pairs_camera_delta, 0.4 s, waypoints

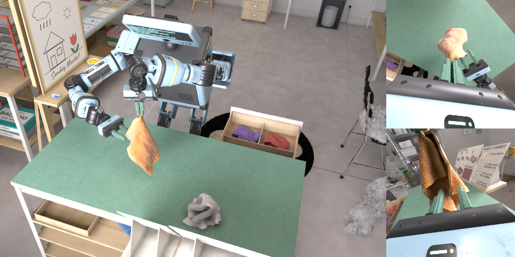R -288 31 1559, 79 44 -43, -61 48 -63, 31. L -216 -64 1466, -3 78 62, -100 1 -6, 3. Base. Camera 2019, 4 -78 -63

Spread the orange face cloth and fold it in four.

R: position x=+9 y=+5 z=-5 rotation rx=+0.0 ry=+0.0 rz=+0.1 | L: position x=+0 y=+0 z=-1 rotation rx=-0.1 ry=-0.3 rz=-0.2 grip=-3 | base forward=+0 left=+0 turn_left=+0.0
